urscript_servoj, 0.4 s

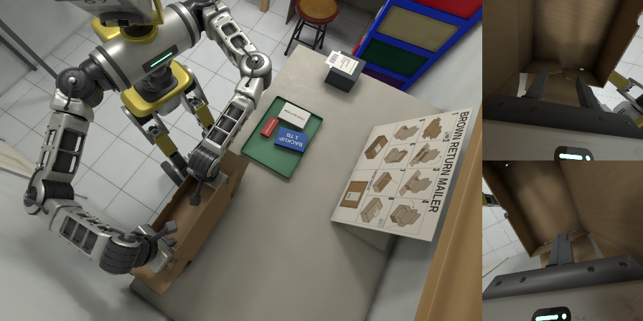R joints 70 53 -52 82 -92 101 -70, 501 -310 981, 4 26 -96, 99 10 7, 0. L joints 94 -8 -95 66 -83 86 -1, 434 -114 939, -3 -2 -100, -96 -27 3, 52. Torso joints 393. Base. Camera 646 -188 1702, -25 25 -94, 68 74 1
servoj([1.2178, 0.9299, -0.9094, 1.4379, -1.6111, 1.7563, -1.2235]) # right
rq_move(255) # right
servoj([1.6345, -0.1480, -1.6598, 1.1441, -1.4422, 1.5013, -0.0117]) # left
rq_move(134) # left
set_torso([0.393])
set_base([0.000, 0.000, 0.0000])

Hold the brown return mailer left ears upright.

servoj([1.2820, 1.0279, -0.8644, 1.4806, -1.6654, 1.7669, -0.7990]) # right
rq_move(254) # right
servoj([1.6172, -0.1504, -1.6712, 1.1273, -1.4469, 1.4945, -0.0254]) # left
rq_move(129) # left
set_base([0.000, 0.000, 0.0002])
